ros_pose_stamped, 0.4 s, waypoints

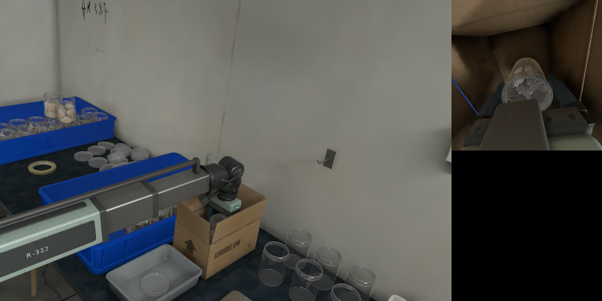R 817 -102 90, 0 0 -100, 0 -100 0, 88. Camera -34 -773 852, 70 58 -41, 68 -72 14
pose: {position: {x: 0.8167, y: -0.1022, z: 0.0897}, orientation: {x: 1.000, y: -0.001, z: 0.000, w: 0.001}}
gripper: {position: 0.0879}

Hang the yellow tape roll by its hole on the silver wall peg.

pose: {position: {x: 0.8167, y: -0.1022, z: 0.1000}, orientation: {x: 1.000, y: -0.001, z: 0.000, w: 0.001}}
gripper: {position: 0.0937}
